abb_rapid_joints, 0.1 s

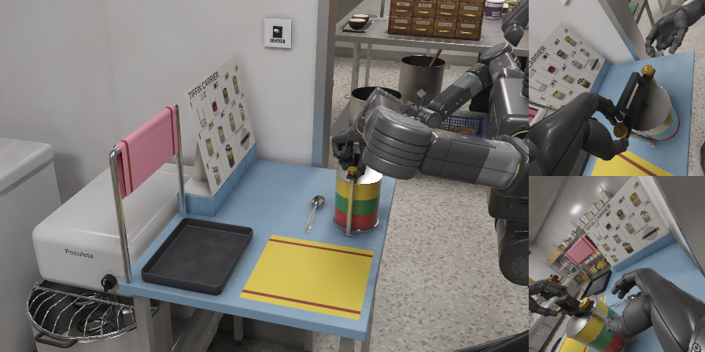R joints 15 93 -48 132 -110 -18 -100, 363 -198 988, 13 97 -21, 99 -13 0, 40, tips 15 20 124, 24 75 125, 6 74 125, -10 41 66, -21 39 59. L joints 115 38 -103 125 77 -54 50, 393 29 1020, 0 0 -100, -71 70 0, 29, tips 15 -24 124, 24 -68 126, 7 -69 126, -10 -41 59, -22 -40 54. Torso joints 279. Base. Camera 234 1314 1642, 26 -85 -45, -96 -29 0
T_ROB_R: MoveAbsJ [15.1,93.2,-47.7,131.6,-110.0,-18.4,-100.0], vmax, fine, tool0;
T_ROB_R: g_MoveTo 39.8;
T_ROB_R: Set_thumb [14.6,19.7,124.3];
T_ROB_R: Set_index [24.1,74.7,125.4];
T_ROB_R: Set_middle [6.4,74.3,125.1];
T_ROB_R: Set_ring [-9.9,40.6,65.9];
T_ROB_R: Set_little [-21.2,39.3,59.3];
T_ROB_L: MoveAbsJ [115.3,38.1,-102.9,124.8,77.3,-54.0,49.8], vmax, fine, tool0;
T_ROB_L: g_MoveTo 29.3;
T_ROB_L: Set_thumb [15.0,-24.1,124.5];
T_ROB_L: Set_index [23.6,-68.4,125.7];
T_ROB_L: Set_middle [6.6,-68.5,125.6];
T_ROB_L: Set_ring [-10.2,-40.7,59.0];
T_ROB_L: Set_little [-21.5,-39.7,53.6];
Set_torso [278.9];
Set_base [0.0,0.0,0.0];

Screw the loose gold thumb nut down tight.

T_ROB_R: MoveAbsJ [15.1,93.2,-47.7,131.6,-110.1,-18.5,-99.9], vmax, fine, tool0;
T_ROB_R: g_MoveTo 40.1;
T_ROB_R: Set_thumb [14.9,20.0,124.3];
T_ROB_R: Set_index [24.0,74.8,125.4];
T_ROB_R: Set_middle [6.4,74.0,125.1];
T_ROB_R: Set_ring [-10.0,40.6,65.5];
T_ROB_R: Set_little [-20.9,39.4,59.4];
T_ROB_L: MoveAbsJ [116.3,35.0,-103.1,126.8,71.1,-61.6,68.5], vmax, fine, tool0;
T_ROB_L: Set_thumb [14.9,-24.7,124.5];
T_ROB_L: Set_index [23.6,-68.9,125.7];
T_ROB_L: Set_middle [6.6,-69.0,125.6];
T_ROB_L: Set_ring [-10.2,-40.7,62.0];
T_ROB_L: Set_little [-21.0,-39.4,56.0];
